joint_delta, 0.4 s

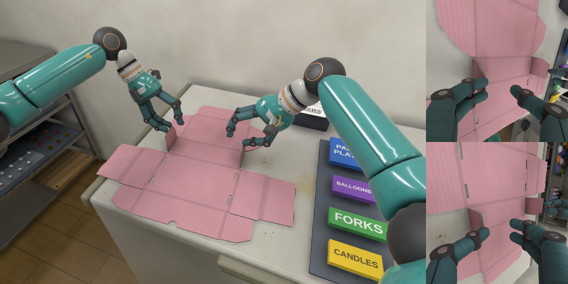R joints 100 49 -48 64 105 -81 -56, 648 -79 869, -1 61 -79, -1 79 61, 30, tips 0 -20 143, 12 27 146, -12 27 146. L joints 96 49 -40 67 -84 88 -54, 644 113 867, 0 -54 -84, 1 -84 54, 33, tips 0 29 145, 12 -21 145, -12 -21 145. Torso joints 347. Base. Camera 193 -158 1269, 70 24 -68, 32 -95 0

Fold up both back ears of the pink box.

R510463475496492535522510t500490503i500500500m500500500 L508457483491481474522508t500500500i500493503m500492502 B500500500
